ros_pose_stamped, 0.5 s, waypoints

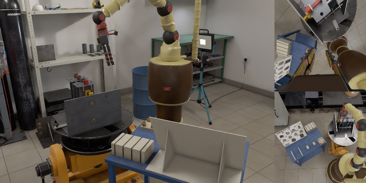R 520 -333 1060, -5 21 -98, -98 -21 1, 42. Base. Camera 2057 209 1439, -91 -22 -34, -23 97 -1
pose: {position: {x: 0.5200, y: -0.3333, z: 1.0600}, orientation: {x: -0.772, y: 0.626, z: 0.085, w: 0.065}}
gripper: {position: 0.0424}
base: {forward: 0.0000, left: 0.0000, turn_left: 0.000}

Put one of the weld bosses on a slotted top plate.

pose: {position: {x: 0.5763, y: -0.1942, z: 0.9387}, orientation: {x: -0.924, y: 0.379, z: 0.046, w: 0.019}}
base: {forward: -0.0001, left: 0.0000, turn_left: 0.000}
